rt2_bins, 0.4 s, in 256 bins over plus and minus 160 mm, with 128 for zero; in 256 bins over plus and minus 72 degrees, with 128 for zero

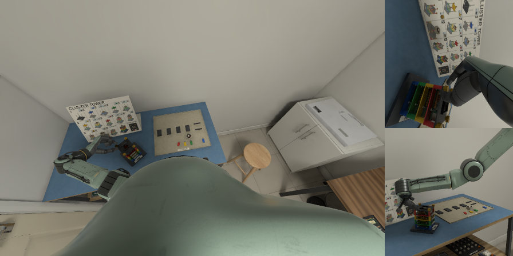R 545 419 155, 14 -70 -70, 98 19 0, 12, tips 19 34 148, 20 78 150, 8 52 89, -14 48 80. Base. Camera 98 -13 941, 52 -11 -85, -20 -98 0

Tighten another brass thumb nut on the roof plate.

0 128 127 128 128 128 153 229 128 128 128 128 128 128 128 128 128 128 128 128 128 128 128
